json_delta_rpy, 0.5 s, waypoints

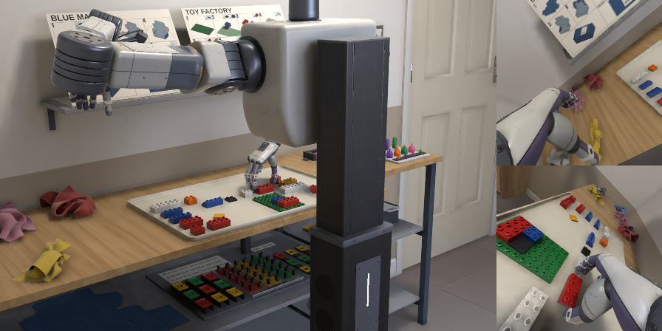R 542 -246 38, 0 0 -100, -3 100 0, 77, tips 15 1 124, 23 93 125, 6 94 125, -10 40 66, -21 39 60. L 379 380 397, 0 0 -100, -100 0 0, 96, tips 15 12 123, 21 -106 124, 4 -106 125, -13 -107 122, -28 -104 102. Base. Camera -1052 956 658, 78 -56 -27, -59 -81 -3

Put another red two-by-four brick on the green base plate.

{"right": {"position": {"x": -0.1, "y": 0.2, "z": -12.4}, "grip": 0.49, "thumb": {"thumb_x": -0.5, "thumb_y": 11.2, "thumb_z": 0.0}, "index": {"index_x": 0.0, "index_y": -9.6, "index_z": 0.0}, "middle": {"middle_x": 0.0, "middle_y": -9.6, "middle_z": 0.0}, "little": {"little_x": 0.9, "little_y": -0.1, "little_z": -0.5}}, "left": {"position": {"x": 0.2, "y": 0.3, "z": -0.4}}, "base": {"forward": 0.0, "left": -0.1, "turn_left": 0.0}}
